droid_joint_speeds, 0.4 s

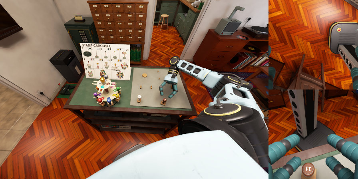R joints 32 69 -42 79 118 -114 -36, 323 -364 137, -57 60 -56, 72 69 1, 37, tips 19 -26 131, 19 27 131, -19 27 131, -19 -26 131. L joints 37 129 -21 113 -53 97 -85, 292 449 399, 0 0 -100, 0 -100 0, 112, tips 19 66 131, 19 -66 131, -19 -66 131, -19 66 131. Torso joints 750. Base. Head -26 52. Camera 119 -33 622, 55 -27 -79, -44 -90 0

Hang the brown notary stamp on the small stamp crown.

[0.00, 0.00, -0.01, -0.01, -0.02, -0.01, 0.00, 0.67, 0.000, 0.000, 0.000, 0.000, 0.000, 0.000, 0.000, 0.000, 0.000, 0.000, 0.000, 0.000, 0.00, 0.00, 0.00, 0.00, 0.00, 0.00, 0.00, 0.00, 0.000, 0.000, 0.000, 0.000, 0.000, 0.000, 0.000, 0.000, 0.000, 0.000, 0.000, 0.000, 0.000, 0.000, 0.000, 0.000, 0.00, 0.00]
